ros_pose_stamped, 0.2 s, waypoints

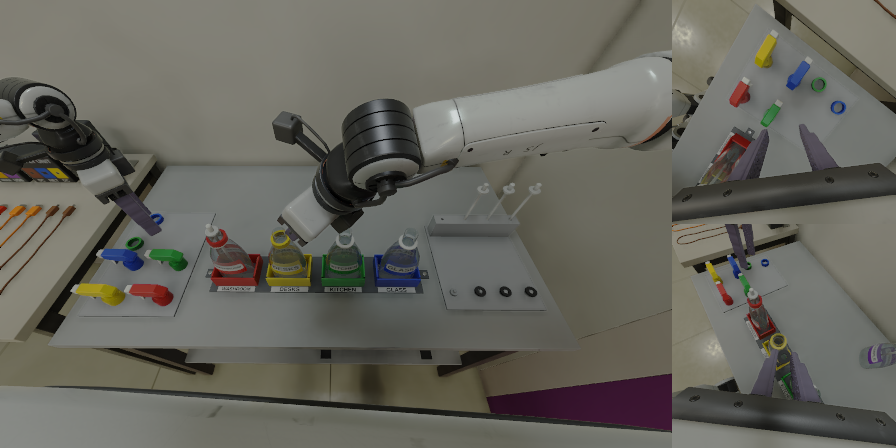R 406 86 973, 29 42 -86, 82 -57 -1, 23. L 464 444 896, 0 0 -100, 69 73 0, 56. Base. Head 3 52. Camera 145 4 1324, 61 4 -79, 6 -100 0
right_pose: {position: {x: 0.4064, y: 0.0857, z: 0.9732}, orientation: {x: -0.856, y: -0.445, z: -0.233, w: 0.124}}
right_gripper: {position: 0.0227}
left_pose: {position: {x: 0.4639, y: 0.4445, z: 0.8961}, orientation: {x: -0.370, y: -0.929, z: 0.002, w: 0.001}}
left_gripper: {position: 0.0561}
base: {forward: 0.0000, left: 0.0000, turn_left: 0.000}
head: {pan: 0.059, tilt: 0.907}

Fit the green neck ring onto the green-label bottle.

right_pose: {position: {x: 0.4090, y: 0.1398, z: 0.9766}, orientation: {x: -0.838, y: -0.476, z: -0.231, w: 0.132}}
right_gripper: {position: 0.0199}
left_pose: {position: {x: 0.4698, y: 0.4879, z: 0.8685}, orientation: {x: -0.337, y: -0.941, z: 0.001, w: -0.001}}
base: {forward: -0.0002, left: 0.0000, turn_left: 0.000}
head: {pan: 0.057, tilt: 0.907}
